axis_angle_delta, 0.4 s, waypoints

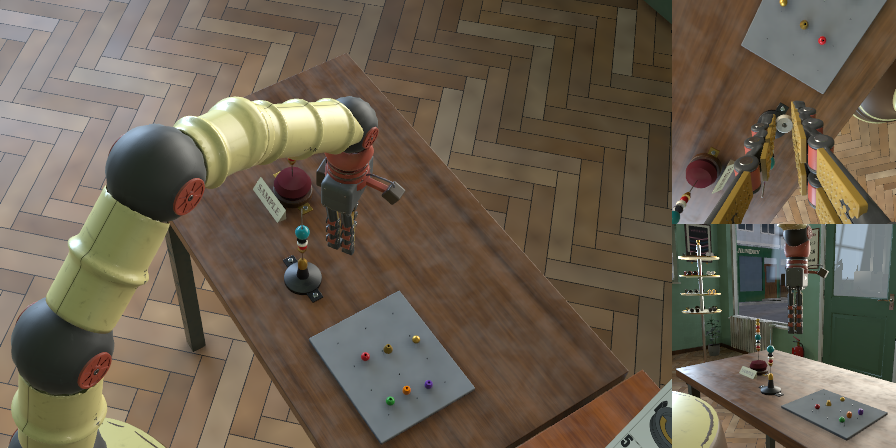R 628 -41 237, 0 0 -100, -98 -18 0, 16. Camera -192 -575 1602, 49 33 -81, 58 -82 2

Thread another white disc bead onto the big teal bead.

position: 1.2 8.7 2.0; rotation: -0.01 0.02 -1.00 16.0; gripper: 0.0
